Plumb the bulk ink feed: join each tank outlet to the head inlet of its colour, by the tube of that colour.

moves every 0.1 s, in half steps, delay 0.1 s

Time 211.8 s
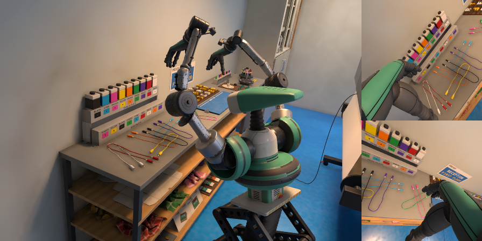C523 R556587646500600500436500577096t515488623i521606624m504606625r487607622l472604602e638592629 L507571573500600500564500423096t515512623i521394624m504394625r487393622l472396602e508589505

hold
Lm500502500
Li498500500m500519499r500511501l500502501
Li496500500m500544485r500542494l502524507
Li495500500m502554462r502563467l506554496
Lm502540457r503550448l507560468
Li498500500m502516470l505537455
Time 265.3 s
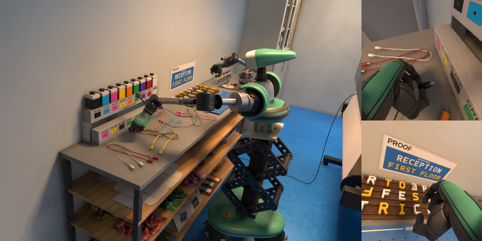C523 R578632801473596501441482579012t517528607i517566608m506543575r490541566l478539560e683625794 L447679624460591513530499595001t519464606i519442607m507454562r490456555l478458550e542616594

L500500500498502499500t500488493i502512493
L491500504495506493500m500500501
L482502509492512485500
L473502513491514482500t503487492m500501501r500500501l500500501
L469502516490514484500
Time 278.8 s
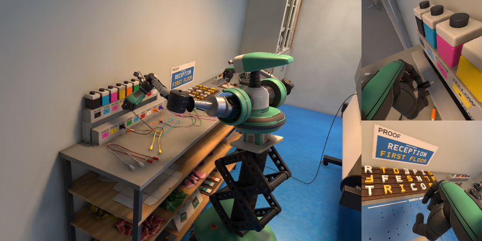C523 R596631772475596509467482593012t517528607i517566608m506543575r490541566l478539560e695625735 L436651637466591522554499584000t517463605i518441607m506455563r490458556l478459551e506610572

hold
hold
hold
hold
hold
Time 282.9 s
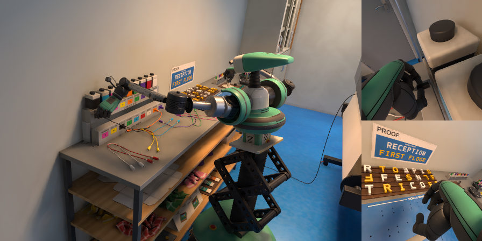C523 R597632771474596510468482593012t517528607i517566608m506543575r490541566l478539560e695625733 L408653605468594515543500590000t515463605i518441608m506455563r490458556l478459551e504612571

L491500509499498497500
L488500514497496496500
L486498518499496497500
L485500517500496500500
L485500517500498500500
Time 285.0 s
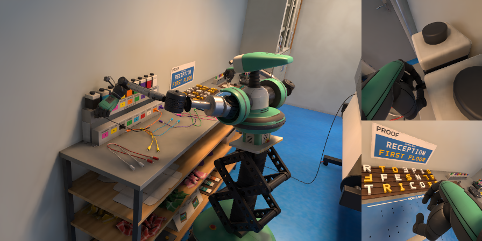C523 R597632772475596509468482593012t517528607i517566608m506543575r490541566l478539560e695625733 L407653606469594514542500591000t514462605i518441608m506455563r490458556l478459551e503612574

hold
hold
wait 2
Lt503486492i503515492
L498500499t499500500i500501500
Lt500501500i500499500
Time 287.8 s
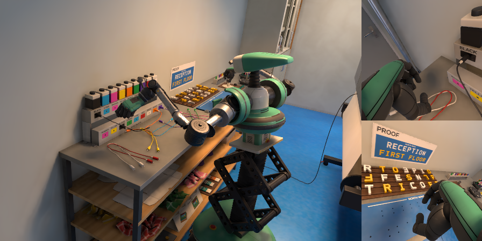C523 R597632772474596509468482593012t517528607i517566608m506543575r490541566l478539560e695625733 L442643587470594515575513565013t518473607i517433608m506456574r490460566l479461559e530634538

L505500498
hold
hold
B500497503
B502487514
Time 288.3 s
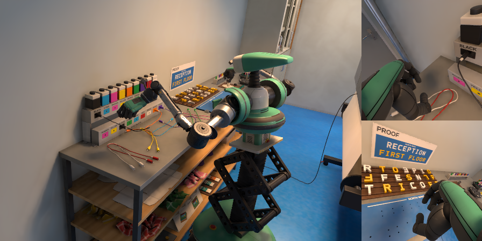C523 R597632772475596509468482593012t517528607i517566608m506543575r490541566l478539560e695625733 L444643586470594516576514563013t518473607i517433608m506456574r490460566l479461559e532636537

B504473530
B507458545
B509449555
B510444560
B510446559
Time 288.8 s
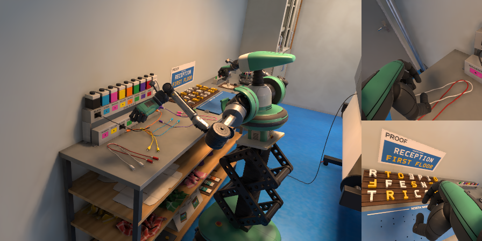C523 R588632782473596506455482587012t517528607i517566608m506543575r490541566l478539560e691625754 L462643577468594511567514573013t518473607i517433608m506456574r490460566l479461559e553636540

B509452553
B507463542
B504477526
B501491510
hold
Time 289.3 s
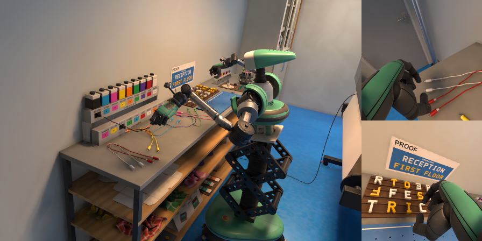C523 R575632793473596501442483580012t517528607i517566608m506543575r490541566l478539560e681625783 L483642571466594506555515582013t518473607i517433608m506456574r490460566l479461559e581636549

hold
hold
hold
hold
hold
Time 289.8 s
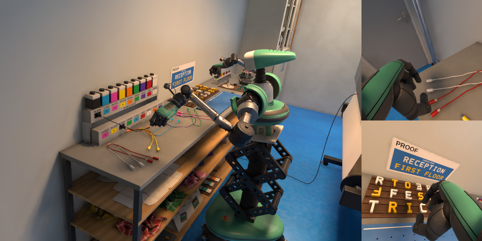C523 R575632792473596502442482580012t517528607i517566608m506543575r490541566l478539560e680625783 L482643570466594506555514582013t518473607i517433608m506456574r490460566l479461559e581636549

hold
L496502512502498501500
L493504532502494501500
L487508561504490500500
L481514582506488501500
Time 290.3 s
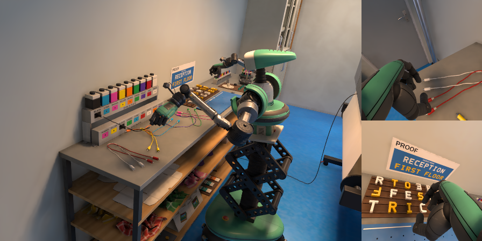C523 R575632792473596502442482580012t517528607i517566608m506543575r490541566l478539560e681625783 L481644574466594506552514584013t518473607i517433608m506456574r490460566l479461559e579634549

L475518597506486501500
L472522603508484502500
L472524603508482502500
L471524602507482504500
L469528601507482504500
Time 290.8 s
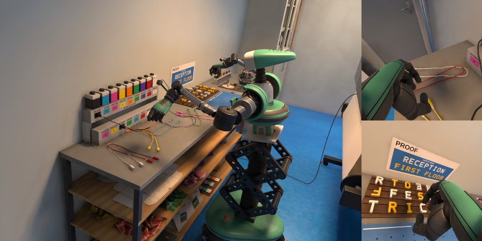C523 R575632792473596502442482580012t517528607i517566608m506543575r490541566l478539560e681625783 L474649600463593507539509591013t518473607i517433608m506456574r490460566l479461559e562621556

L468530598507484504500e428450575
L466534597507484504500e431456582
L463536594507484504500e434470590
L463544591507482504500e438482594
L460550587509484505500
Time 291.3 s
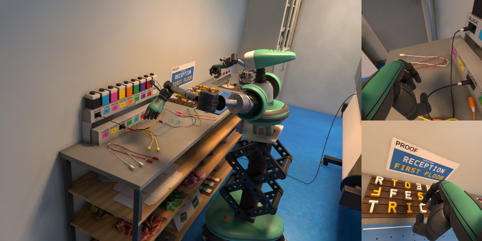C523 R575632792473596502442482580012t517528607i517566608m506543575r490541566l478539560e681625783 L465658626459591506524505597013t518473607i517433608m506456574r490460566l479461559e542609577

L457556579506484505500
L456560569506484505500
L459558553504490505500
L464550535504496502500
L475536519502498501500
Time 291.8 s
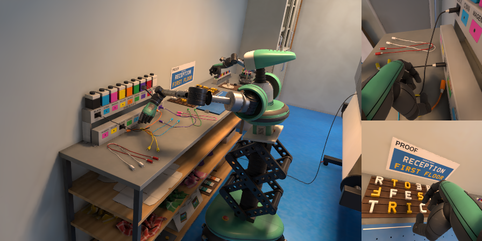C523 R575632792473596502442482580012t517528607i517566608m506543575r490541566l478539560e681625783 L454673645455589505511501599013t518473607i517433608m506456574r490460566l479461559e531613602

L485522508
L494510504
hold
hold
hold
hold
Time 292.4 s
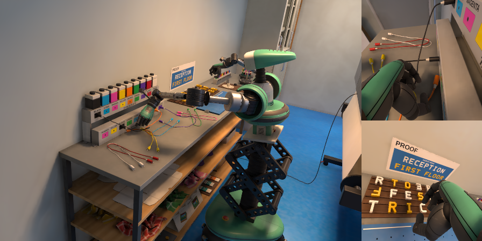C523 R575632792473596502442482580012t517528607i517566608m506543575r490541566l478539560e681625783 L451678647455589505511500599013t518473607i517433608m506456574r490460566l479461559e530616608

hold
L494508504t500499499i500501500e499500511
L489518508t500496499i501503499m500500499r500500499l500500499e498502521
L486530513t500499500i500501500m499500500r500499500l500501500
L487536512t500496499i500503499m500500499r500500499l500500499
L489538508t500501500i500501500m500500501r500500501l500500501
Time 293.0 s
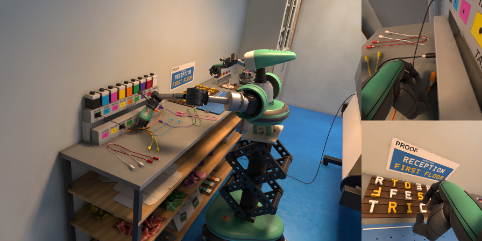C523 R575632792473596502442482580012t517528607i517566608m506543575r490541566l478539560e681625783 L448683649455589505511500599010t518471606i518435607m506456573r490460565l479461559e529617612

L493532505t500497499i501504499m500500499r500500499l500500499
L496522503t500501501i500499501m500500501r500500501l500500501
L500512500t500501501
hold
hold
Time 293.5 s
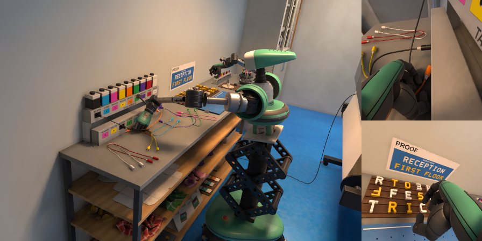C523 R575632792473596502442482580012t517528607i517566608m506543575r490541566l478539560e681625783 L447689649455589505511500599009t518470606i518435608m506457574r490460566l478461559e529621616

L500502500t500497500i500503500
Lt500495500i500505500
hold
Li501505500
Li501505500
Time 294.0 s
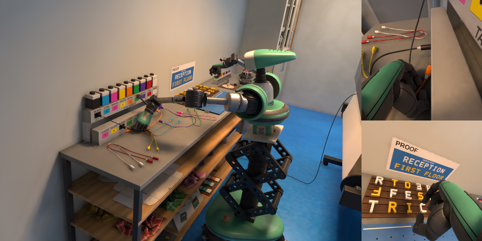C523 R575632792473596502442482580012t517528607i517566608m506543575r490541566l478539560e681625783 L447689650455589505511500599003t518466607i518439608m506457574r490460566l478461560e529621616

Lt500499500i501505500
Lt500498500i500505500
Lt500497500i500505500
Lt500497500i501505500
Lt500496500i501505499
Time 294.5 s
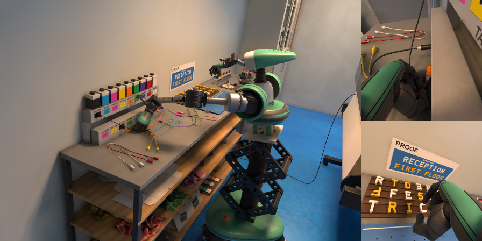C523 R575632792473596502442482580012t517528607i517566608m506543575r490541566l478539560e681625783 L447689650455589505511500599000t518464607i519446609m506457574r490460566l478461560e529621616

Lt500495499i501506498
Lt500495499
Lt500498498i500502498
Lt501495497i501505496m500500499r500500498l501500499
Lt502492495i502508494m500500497r500500497l501500497
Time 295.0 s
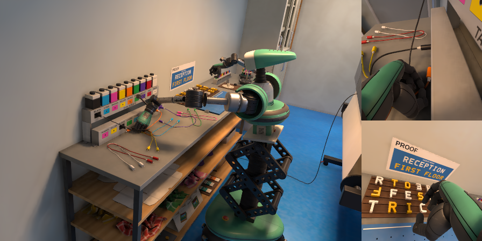C523 R575632792473596502442482580012t517528607i517566608m506543575r490541566l478539560e681625783 L447689650455589505511500599000t517463607i519448609m506457574r490460566l478461560e529621616

Lt502490495i502509494
Lm500500497r500500497l501500497
Lm500500497r500500497
Lm500500497l500500498
Lm500500497r500500497l500500498
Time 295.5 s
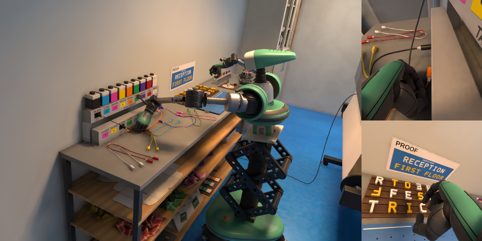C523 R575632792473596502442482580012t517528607i517566608m506543575r490541566l478539560e681625783 L447689649455589505511500599000t517462607i519448609m507456569r490460562l479461556e529621616

L500498500m500500497l500500498
Lm500500497r500499497l500499498
Lm500500497r500499497l500499498
Lm500500497l500499498
Lm500499498r500499498
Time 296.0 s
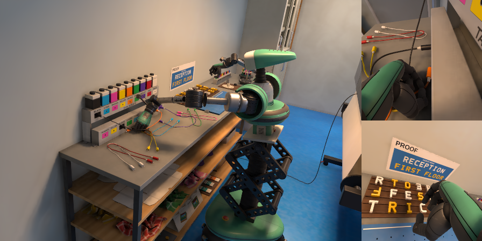C523 R575632792473596502442482580012t517528607i517566608m506543575r490541566l478539560e681625783 L447689649455589505511500599000t517462607i519448609m507456565r490459558l479460552e529621616

Ll500499499
Lm500499499r500499499
L500498500499502502500r500499499
L504492497499504502500
L509484496500506500500
L521472490500512500500
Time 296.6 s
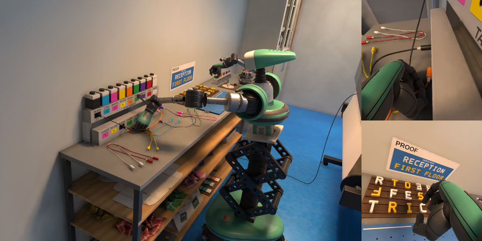C523 R575632792473596502442482580012t517528607i517566608m506543575r490541566l478539560e681625783 L447688649455589505512500599000t517462607i519448609m507455563r490458556l478459551e529621614

L529462488500516500500
L537462485500518500500
L539466486500520500500e514474438
L535474489501516498500e515478449
L526482493501512498500
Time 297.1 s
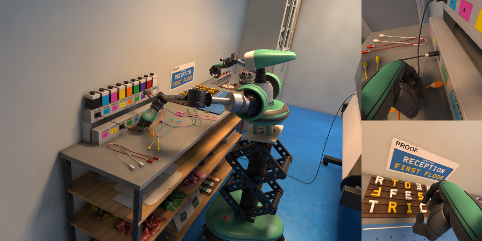C523 R575632792473596502442482580012t517528607i517566608m506543575r490541566l478539560e681625783 L455680646455589512526501596000t517462607i519449609m507455563r490458556l478459551e531614600

L513488496
hold
L500498500
hold
hold
